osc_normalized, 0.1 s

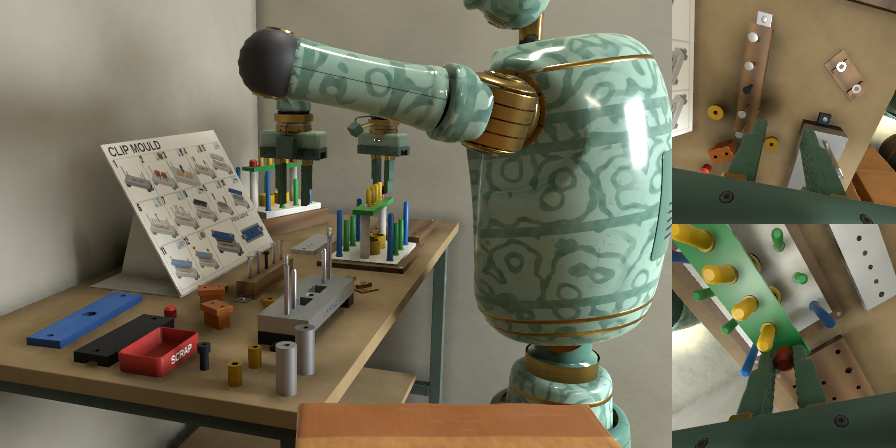R 446 -204 966, 0 0 -100, 99 -17 0, 19. L 461 157 991, 1 0 -100, -99 -17 -1, 34. Base. Camera -177 1209 1198, 45 -87 -20, -88 -47 1

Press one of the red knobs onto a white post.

[0.000, 0.000, -0.020, 0.000, 0.000, 0.000, 1.00, 0.000, 0.000, 0.000, 0.000, 0.000, 0.000, 0.38, 0.000, 0.000, 0.000]
